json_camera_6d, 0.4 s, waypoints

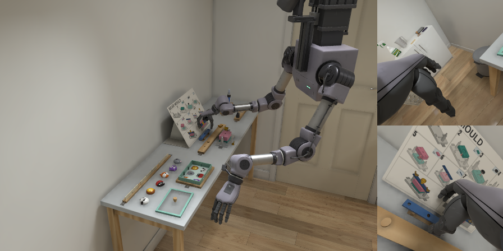R 113 3 2220, -5 89 46, -91 -24 35, 74, tips 15 2 124, 24 91 125, 5 91 125, -11 40 66, -27 38 59. L 145 367 1386, 0 90 43, 65 -33 69, 96, tips 15 12 123, 26 -105 124, 5 -106 125, -16 -106 122, -40 -102 103. Base. Camera 1048, -2 -90 -43
{"right": {"position": [0.113, 0.003, 2.220], "rotation": [-0.421, 0.401, -0.814, -0.906, -0.235, 0.353], "gripper": 0.074, "thumb": [0.015, 0.002, 0.124], "index": [0.024, 0.091, 0.125], "middle": [0.005, 0.091, 0.125], "ring": [-0.011, 0.040, 0.066], "little": [-0.027, 0.038, 0.059]}, "left": {"position": [0.145, 0.367, 1.386], "rotation": [-0.763, -0.277, 0.584, 0.646, -0.327, 0.690], "gripper": 0.096, "thumb": [0.015, 0.012, 0.123], "index": [0.026, -0.105, 0.124], "middle": [0.005, -0.106, 0.125], "ring": [-0.016, -0.106, 0.122], "little": [-0.040, -0.102, 0.103]}, "base": [0.000, 0.000, 0.000]}

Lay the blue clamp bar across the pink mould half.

{"right": {"position": [0.111, 0.007, 2.223], "rotation": [-0.420, 0.400, -0.814, -0.907, -0.214, 0.363], "gripper": 0.074, "thumb": [0.015, 0.002, 0.124], "index": [0.025, 0.091, 0.125], "middle": [0.005, 0.091, 0.125], "ring": [-0.011, 0.040, 0.066], "little": [-0.027, 0.038, 0.059]}, "left": {"position": [0.146, 0.367, 1.386], "rotation": [-0.763, -0.277, 0.584, 0.646, -0.329, 0.689], "gripper": 0.096, "thumb": [0.015, 0.012, 0.123], "index": [0.026, -0.105, 0.124], "middle": [0.005, -0.106, 0.125], "ring": [-0.016, -0.106, 0.122], "little": [-0.040, -0.102, 0.103]}, "base": [0.000, 0.000, 0.000]}
